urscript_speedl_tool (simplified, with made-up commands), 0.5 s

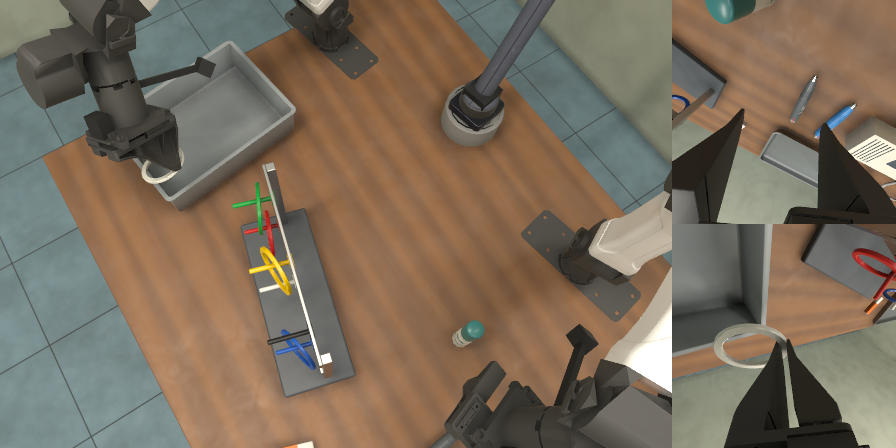R -231 714 356, 13 82 -55, 80 -41 -43, 7. L 199 717 18, -39 92 0, 64 27 -72, 75. Camera 845, 1 94 34, 100 -1 0

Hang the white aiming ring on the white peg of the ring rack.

right: speedl(in_tool([-0.099, 0.157, 0.077, -0.69, 0.03, -0.14]), a=5)
right: rq_move(255)
left: speedl(in_tool([0.000, 0.000, 0.000, 0.00, 0.00, 0.00]), a=5)
left: rq_move(0)
